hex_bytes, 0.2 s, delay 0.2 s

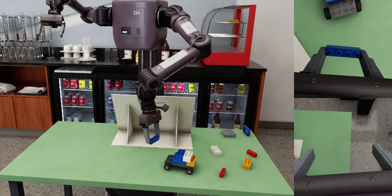R -530 88 1462, -1 75 -66, -100 -4 -2, 110. L 30 523 1080, 14 98 -10, -61 0 -79, 62. Base. Camera 633, 0 29 96, 100 -1 0

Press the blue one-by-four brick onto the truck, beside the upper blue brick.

80080080080080080000099D8078478328076D587E800800800
